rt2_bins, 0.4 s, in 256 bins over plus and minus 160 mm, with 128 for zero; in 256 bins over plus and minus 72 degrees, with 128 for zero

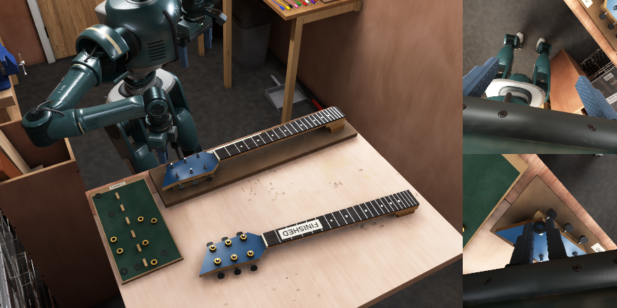R 350 -318 1059, 0 0 -100, -45 89 0, 18. L 284 -52 1245, 0 0 -100, 0 -100 0, 110. Base. Camera 1033 -986 2036, -38 58 -72, 83 56 0

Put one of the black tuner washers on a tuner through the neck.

0 161 177 128 128 128 127 232 128 128 128 128 128 128 0 128 128 128
